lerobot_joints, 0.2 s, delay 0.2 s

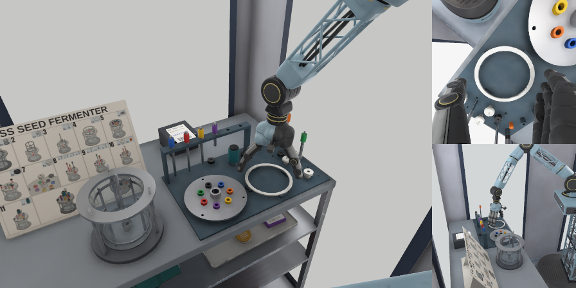R joints 23 53 31 106 -45 35 -25, 703 -2 71, 0 1 -100, 49 87 0, 152, tips 0 -92 176, 30 91 178, 0 90 179, -30 88 181. Torso joints 647. Camera 2 285 690, 81 -12 -58, -16 -99 -1
{"j1.pos": 23.5, "j2.pos": 52.6, "j3.pos": 30.6, "j4.pos": 105.6, "j5.pos": -44.7, "j6.pos": 34.6, "j7.pos": -25.0, "grip.pos": 100, "thumb_x.pos": 0.0, "thumb_y.pos": -91.7, "thumb_z.pos": 176.4, "index_x.pos": 30.3, "index_y.pos": 90.7, "index_z.pos": 178.1, "middle_x.pos": 0.0, "middle_y.pos": 90.4, "middle_z.pos": 178.5, "ring_x.pos": -30.3, "ring_y.pos": 87.7, "ring_z.pos": 181.4, "t1.pos": 646.7}

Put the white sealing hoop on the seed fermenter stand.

{"j1.pos": 22.0, "j2.pos": 54.8, "j3.pos": 28.7, "j4.pos": 105.0, "j5.pos": -45.9, "j6.pos": 32.6, "j7.pos": -23.9, "grip.pos": 100, "thumb_x.pos": 0.0, "thumb_y.pos": -93.0, "thumb_z.pos": 175.8, "index_x.pos": 30.3, "index_y.pos": 90.2, "index_z.pos": 178.3, "middle_x.pos": 0.0, "middle_y.pos": 90.9, "middle_z.pos": 178.4, "ring_x.pos": -30.3, "ring_y.pos": 90.9, "ring_z.pos": 178.1, "t1.pos": 646.8}
